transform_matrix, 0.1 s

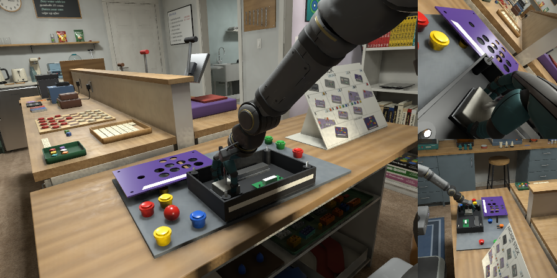R 498 19 47, 1 0 -100, 100 0 1, 49, tips 12 9 104, 20 71 105, 5 71 104. Base. Camera 11 336 358, 82 -47 -31, -51 -86 -6
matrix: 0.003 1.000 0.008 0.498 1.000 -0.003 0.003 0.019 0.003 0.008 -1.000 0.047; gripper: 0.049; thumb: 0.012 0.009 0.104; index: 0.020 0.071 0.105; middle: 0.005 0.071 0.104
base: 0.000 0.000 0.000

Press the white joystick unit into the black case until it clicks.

matrix: 0.001 1.000 0.002 0.497 1.000 -0.001 0.001 0.019 0.001 0.002 -1.000 0.046; gripper: 0.051; index: 0.020 0.073 0.105; middle: 0.005 0.073 0.104
